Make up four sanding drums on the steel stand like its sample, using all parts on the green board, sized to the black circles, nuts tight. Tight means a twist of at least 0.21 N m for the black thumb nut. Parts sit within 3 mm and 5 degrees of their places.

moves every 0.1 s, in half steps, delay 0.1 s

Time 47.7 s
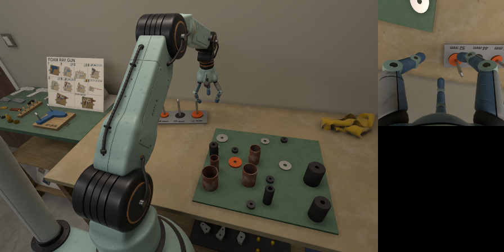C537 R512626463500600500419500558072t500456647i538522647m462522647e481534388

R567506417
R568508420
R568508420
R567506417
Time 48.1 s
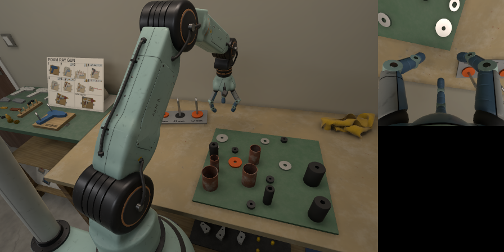C537 R527627445500600500419500558072t500456647i538522647m462522647e487526379

R567506417
R566508419
R569506418
R568506420
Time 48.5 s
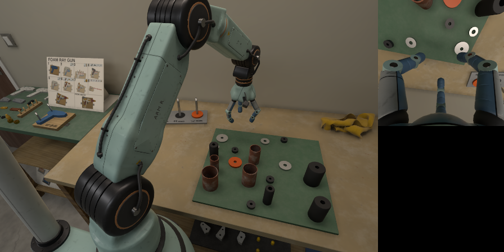C537 R543629427500600501419499558072t500456647i538522647m462522647e493522371

R569508418
R567508417
R566506419
R567506417
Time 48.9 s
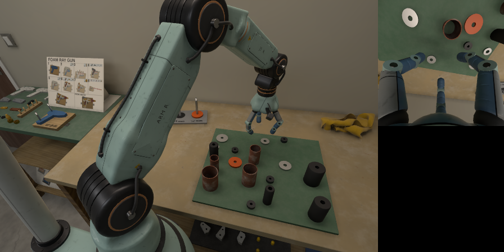C537 R558630409500600501419499558072t500456647i538522647m462522647e500521364

R569508418
R568508420
R568506420
R567508417
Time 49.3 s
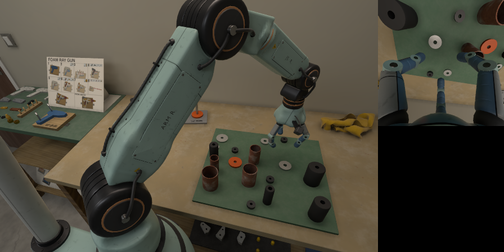C537 R573632392500600501419499558072t500456647i538522647m462522647e508523357

R566508419
R559506426
R552504438
R538504453498500499500
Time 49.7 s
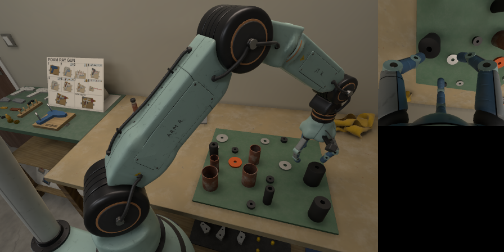C537 R588633375500600501419499558072t500456647i538522647m462522647e516526349

R522502471
R511502486
hold
hold
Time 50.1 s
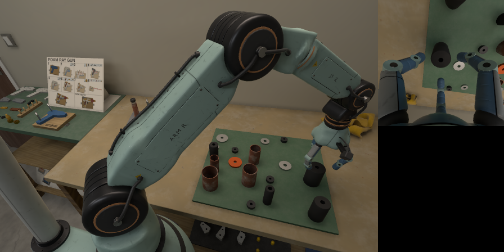C537 R592634369500600500419500558072t500456647i538522647m462522647e520529346

hold
hold
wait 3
R500516500t500503500i497498500m503498500
R500534500t500508498i490494498m510494498
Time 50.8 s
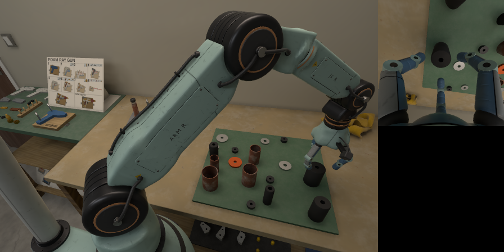C537 R592634370500600500419500558072t500456647i538522647m462522647e520529347

R502546501t500504499i496498499m505498499
R502548501t500499500i500501500m500501500
R500538500t500497501i504502501
R498526499
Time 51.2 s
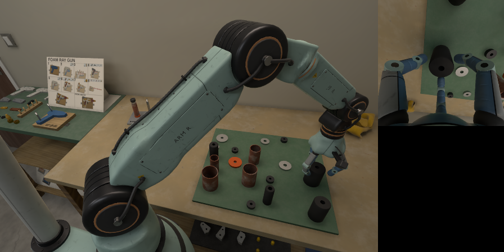C537 R592644370500600500419500558062t500460646i534520646m467519646e523533348

R498512499
Rm499500500
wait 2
Rt500505500i496498500m504497500
hold
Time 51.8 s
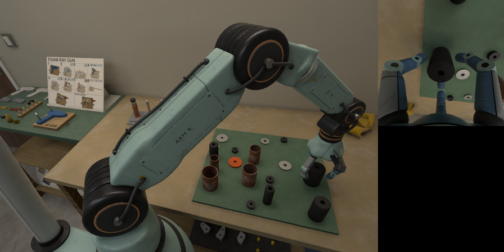C537 R592646370500600500419500558066t500459646i536520646m465520646e524534348

Rt500505500i496498500
Rt500505500i496498500m504498500
Rt500505500i496498500m504498500
Rt500505500i496498500m504498500
